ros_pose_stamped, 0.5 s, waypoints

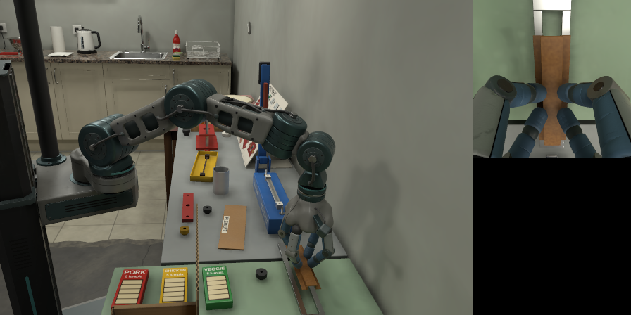R 429 -547 74, 0 0 -100, -40 91 0, 25, tips 0 -22 157, 22 0 158, 0 22 158, -22 0 158. Base. Camera -41 -1092 608, 43 82 -39, 89 -45 3
pose: {position: {x: 0.4292, y: -0.5465, z: 0.0740}, orientation: {x: -0.207, y: 0.978, z: 0.001, w: 0.001}}
gripper: {position: 0.0251}
thumb: {thumb_x: 0.0000, thumb_y: -0.0221, thumb_z: 0.1570}
index: {index_x: 0.0219, index_y: 0.0000, index_z: 0.1575}
middle: {middle_x: 0.0000, middle_y: 0.0220, middle_z: 0.1579}
ring: {ring_x: -0.0215, ring_y: 0.0000, ring_z: 0.1579}
base: {forward: 0.0000, left: 0.0000, turn_left: 0.000}

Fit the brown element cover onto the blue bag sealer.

pose: {position: {x: 0.4950, y: -0.3753, z: 0.1082}, orientation: {x: -0.207, y: 0.978, z: 0.002, w: 0.000}}
gripper: {position: 0.0102}
thumb: {thumb_x: 0.0000, thumb_y: -0.0141, thumb_z: 0.1537}
index: {index_x: 0.0089, index_y: 0.0000, index_z: 0.1519}
middle: {middle_x: 0.0000, middle_y: 0.0080, middle_z: 0.1512}
ring: {ring_x: -0.0076, ring_y: 0.0000, ring_z: 0.1512}
